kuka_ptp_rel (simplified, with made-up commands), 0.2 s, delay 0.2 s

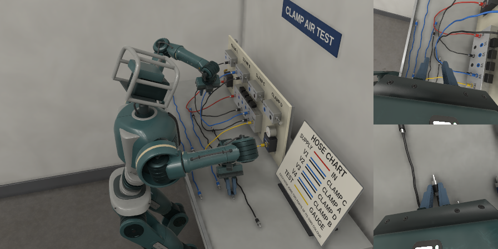R joints 101 10 -126 106 -86 84 2, 363 -128 16, -2 -50 -87, -100 3 1, 14. L joints 141 50 -123 119 -76 110 -35, 366 318 278, 0 51 -86, 100 -1 0, 32. Torso joints 367. Base. Camera -59 -1251 1228, 16 80 -58, 97 -23 -4

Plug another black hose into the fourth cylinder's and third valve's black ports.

R: PTP_REL {A1 1.60, A2 1.27, A3 0.62, A4 1.54, A5 0.80, A6 0.76, A7 -0.34}
R: GRIP(0.2)
L: PTP_REL {A1 -0.19, A2 0.05, A3 -0.07, A4 0.20, A5 -0.17, A6 -0.17, A7 0.20}
